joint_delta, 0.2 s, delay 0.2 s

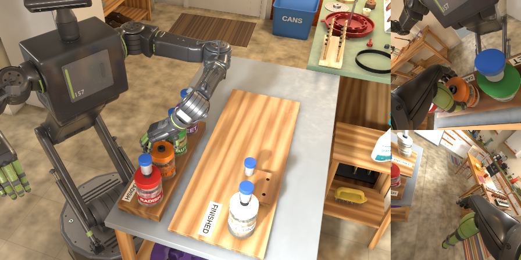R joints 52 83 -10 128 87 -98 39, 359 -352 281, 0 0 -100, 100 0 0, 96, tips 15 -12 123, 21 106 124, 4 106 125, -13 107 122, -28 104 102. L joints 89 31 -86 91 126 -85 -78, 401 60 133, 0 0 -100, 73 68 0, 71, tips 15 -6 125, 22 -90 126, 4 -94 125, -12 -90 122, -27 -85 110. Torso joints 376. Base. Camera 1112 -414 991, -56 48 -68, 65 76 0

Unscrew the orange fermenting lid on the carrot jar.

R497502500500500503500500 L512564483588463636682486t500484500i499508500m500507500r500502500l499496499 B500500500
